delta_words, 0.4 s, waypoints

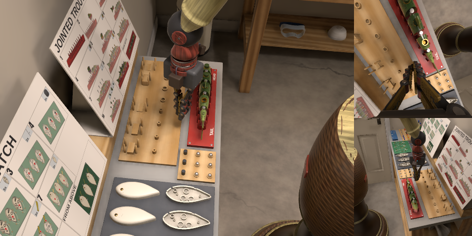R 31 779 702, 0 100 0, 86 0 -51, 2. Base. Camera 852, 2 76 65, 100 -2 0

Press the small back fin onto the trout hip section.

R right 56 up 38 away 36 ccw 21 close 2 B501500500
